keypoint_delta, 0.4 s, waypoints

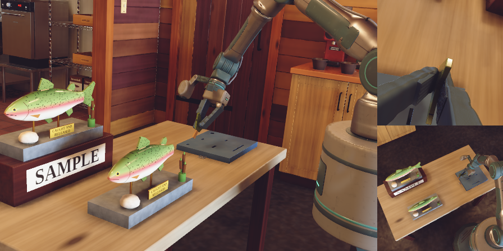R 67 442 1549, -35 84 -42, -81 -5 58, 5. Base. Camera 547, 2 27 96, 100 -8 0

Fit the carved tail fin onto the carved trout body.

R507521429444419446454420443 B500500500
